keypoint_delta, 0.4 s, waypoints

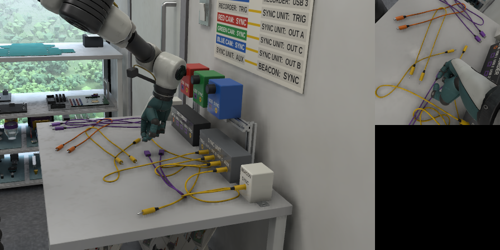R -99 445 1175, -4 86 -51, -36 47 81, 7, tips 18 31 106, 18 63 108, 6 43 74, -10 40 66, -22 39 60. Base. Camera 494, 1 31 95, 100 -3 0

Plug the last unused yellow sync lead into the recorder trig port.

R465499483553515531523511521t500500500i500499500m500500500r500500500l500501500 B500500500
